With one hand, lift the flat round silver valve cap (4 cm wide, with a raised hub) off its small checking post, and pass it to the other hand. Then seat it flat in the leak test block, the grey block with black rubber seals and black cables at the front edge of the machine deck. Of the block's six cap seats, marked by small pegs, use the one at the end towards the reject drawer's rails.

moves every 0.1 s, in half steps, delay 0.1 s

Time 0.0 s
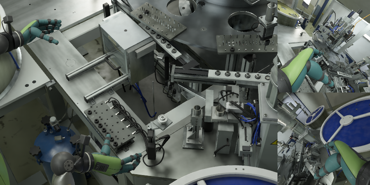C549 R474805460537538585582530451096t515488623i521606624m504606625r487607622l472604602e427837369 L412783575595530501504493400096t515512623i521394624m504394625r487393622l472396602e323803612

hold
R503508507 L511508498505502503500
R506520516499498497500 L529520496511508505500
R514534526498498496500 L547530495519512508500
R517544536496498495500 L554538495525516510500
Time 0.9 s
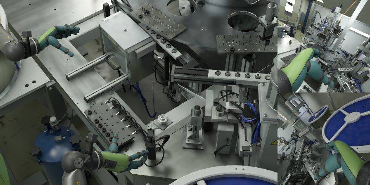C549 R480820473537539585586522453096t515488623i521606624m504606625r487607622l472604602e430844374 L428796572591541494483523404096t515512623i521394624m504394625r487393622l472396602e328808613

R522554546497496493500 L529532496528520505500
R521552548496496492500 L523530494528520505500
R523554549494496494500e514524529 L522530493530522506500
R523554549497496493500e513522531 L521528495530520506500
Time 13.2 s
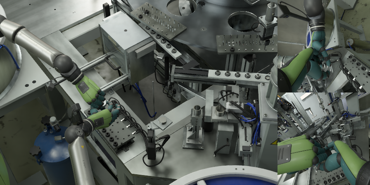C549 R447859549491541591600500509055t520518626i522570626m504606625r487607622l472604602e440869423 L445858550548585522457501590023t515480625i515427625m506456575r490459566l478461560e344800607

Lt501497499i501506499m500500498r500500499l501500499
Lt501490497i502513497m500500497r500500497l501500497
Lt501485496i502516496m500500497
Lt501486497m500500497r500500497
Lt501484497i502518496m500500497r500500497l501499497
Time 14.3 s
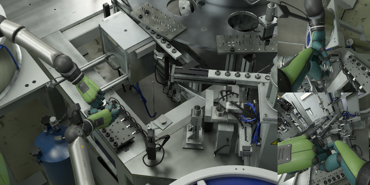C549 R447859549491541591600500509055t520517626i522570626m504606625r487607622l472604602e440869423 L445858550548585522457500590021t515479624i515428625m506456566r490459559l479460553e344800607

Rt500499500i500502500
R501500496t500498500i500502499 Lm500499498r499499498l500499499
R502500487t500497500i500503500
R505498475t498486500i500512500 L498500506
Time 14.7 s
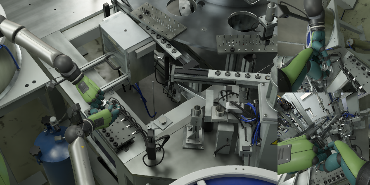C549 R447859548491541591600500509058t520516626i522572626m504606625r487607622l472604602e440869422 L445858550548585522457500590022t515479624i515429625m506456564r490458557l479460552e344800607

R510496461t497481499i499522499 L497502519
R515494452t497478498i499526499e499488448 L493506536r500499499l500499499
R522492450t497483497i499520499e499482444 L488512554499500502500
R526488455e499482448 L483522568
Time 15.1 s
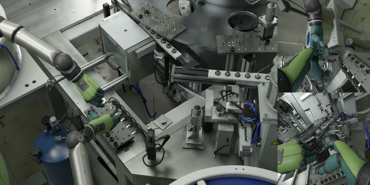C549 R450858539491541591600500509092t517495625i522597626m504606625r487607622l472604602e440867411 L444858555548585522458500591022t515479624i515429625m506455563r490458556l478459551e340804610

R527488463i500506499e497484457 L480536580498500503500
R523490472e497486469 L477548581
R518494481e498490477 L475560580498500503500
R511496488 L475568573
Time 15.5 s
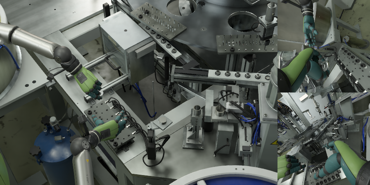C549 R455856532491541591600500509096t515488623i521605625m504606625r487607622l472604602e440864404 L439867572547586521458501591022t515479624i515429625m506455563r490457556l478458551e330815615

L476574568498500503500
L479578560
L480582554501500503500e484532506
L482586545501500503500e492528504
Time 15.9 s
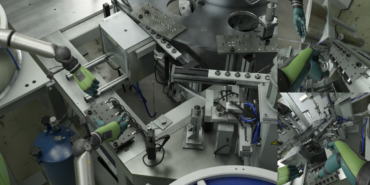C549 R456855531491541591600500509096t515488623i521605625m504606625r487607622l472604602e440863403 L434884586545587519458502591022t515479624i515429625m506455563r490457556l478458551e324825617

L487584534498500503500e498528503
L490578525e506528502
L494566516e509522501
L496552509
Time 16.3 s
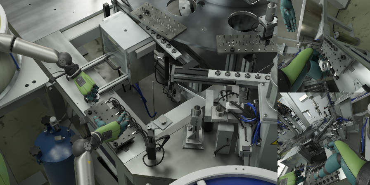C549 R456855531491541591600500509096t515488623i521605625m504606625r487607622l472604602e440863403 L432901593543588519458502591022t515479624i515429625m506455563r490457556l478458551e325830618

L498534503499500502500
L500518500
L500508500
L500502500
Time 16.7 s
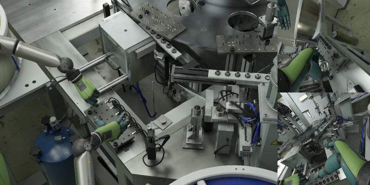C549 R456855531491541591600500509096t515488623i521605625m504606625r487607622l472604602e440863403 L431908594543589518458502591022t515479624i515429625m506455563r490457556l478458551e326832618

Lt500484497
hold
L500500500
hold
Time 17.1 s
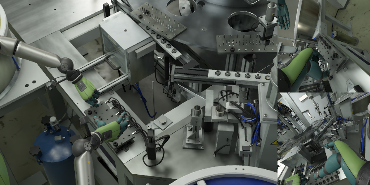C549 R456855531491541591600500509096t515488623i521605625m504606625r487607622l472604602e440863403 L431908594543589518458502591022t515480624i515429625m506455563r490457556l478458551e326832618

hold
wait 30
L500510500502500501500
L500520500
L500524500502500501500
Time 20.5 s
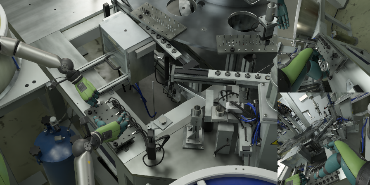C549 R456855531491541591600500509096t515488623i521605625m504606625r487607622l472604602e440863403 L431911594542589519458501591022t514480624i515429625m506455563r490457556l478458551e327833618

L500526500
L500522500
L500518500
L500512500
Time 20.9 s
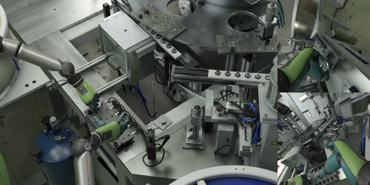C549 R456855531491541591600500509096t515488623i521605625m504606625r487607622l472604602e440863403 L431915594542589519458501591022t514480624i515429625m506455563r490457556l478458551e328835618

L500508500
L500504500
hold
L500502500502498501500
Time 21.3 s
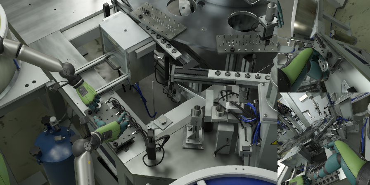C549 R456855531491541591600500509096t515488623i521605625m504606625r487607622l472604602e440863403 L431916594542589519458501591022t514480624i515429625m506455563r490457556l478458551e328835618

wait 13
Lt501489498i502511498
Lt500497500i500503500
Lt500501500i500499500
Lt500501500i500498500
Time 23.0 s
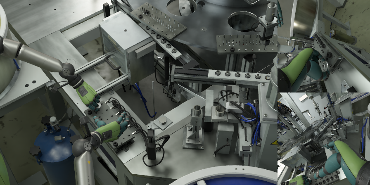C549 R456855531491541591600500509096t515488623i521605625m504606625r487607622l472604602e440863403 L431916594542589520457500590024t514481624i514428625m506455563r490457556l478458551e329835618

Lt500501500i500498500
Lt500502500i500497500
Lt500506500i500491500m500501503r500501502l500501501
Lt501508499i501488500m500500506r500502506l501503503
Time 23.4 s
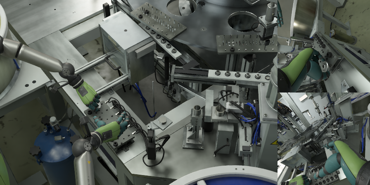C549 R456855531491541591600500509096t515488623i521605625m504606625r487607622l472604602e440863403 L431916594542589520457500590028t514484624i514426625m506455564r490457556l478458551e329835618

Lt501505500i501487500m500500506r500501504l500501504
Li502490500m500500506r500503504l501501503
Lm500501505r500501505l501500506
Lm500501504
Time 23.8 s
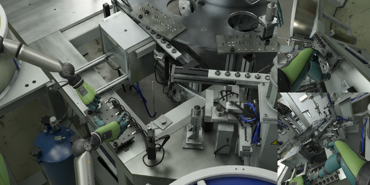C549 R456855531491541591600500509096t515488623i521605625m504606625r487607622l472604602e440863403 L431916594542589520457500590039t515489624i515414625m506456571r490461562l479460555e329835618

L500498500i501499501m500500503
L500488500r500500502
L500472500i500502501r500500501
L501450498i499504500e490476501
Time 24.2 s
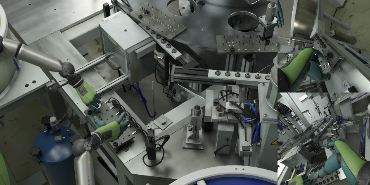C549 R456855531491541591600500509096t515488623i521605625m504606625r487607622l472604602e439863403 L431914594541589520457500590039t515489624i516413626m506456574r490460566l479461559e328834618

L505430496i499504500e488468499
L508412491i499503500e488466499
L509408487e489468498
L509416487e494472498
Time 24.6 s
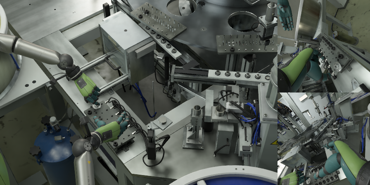C549 R456855531491541591600500509096t515488623i521605625m504606625r487607622l472604602e440863403 L432896592542589520457500590037t515489624i515417626m506456574r490460566l479461559e325827618

L508432488e497476498
L508450491e501482498
L507468493e501490498
L503486495e501496498
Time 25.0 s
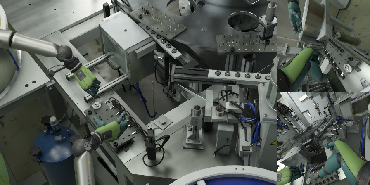C549 R456855531491541591600500509096t515488623i521605625m504606625r487607622l472604602e439863403 L434884590541589520457500590037t515489624i515417626m506456574r490460566l479461559e325823617

L501496498e500498500
hold
hold
hold
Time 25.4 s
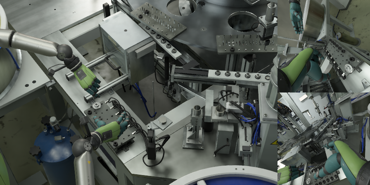C549 R456855531491541591600500509096t515488623i521605625m504606625r487607622l472604602e440863403 L434884590541589520457500590037t515489624i515417626m506456574r490460566l479461559e325823617

hold
hold
hold
hold
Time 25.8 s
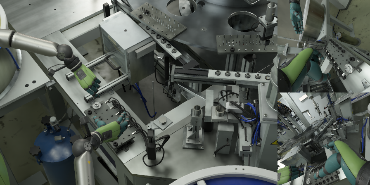C549 R456855531491541591600500509096t515488623i521605625m504606625r487607622l472604602e440863403 L434884590541589520457500590037t515489624i515417626m506456574r490460566l479461559e325823617

hold
hold
hold
hold
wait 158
done
